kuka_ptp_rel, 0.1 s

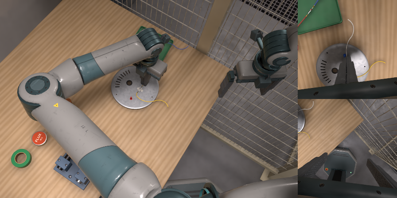R joints 137 8 -138 128 120 -38 83, 437 -63 179, 0 0 -100, 0 -100 0, 128. L joints 76 45 -89 109 78 -85 26, 565 229 23, 0 0 -100, -62 -79 0, 0. Torso joints 723. Camera 78 322 1041, 38 -9 -92, -9 -99 6

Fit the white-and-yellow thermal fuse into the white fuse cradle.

L: PTP_REL {A1 0.03, A2 -0.05, A3 0.03, A4 -0.02, A5 0.07, A6 -0.04, A7 0.02}
L: GRIP(18.3)
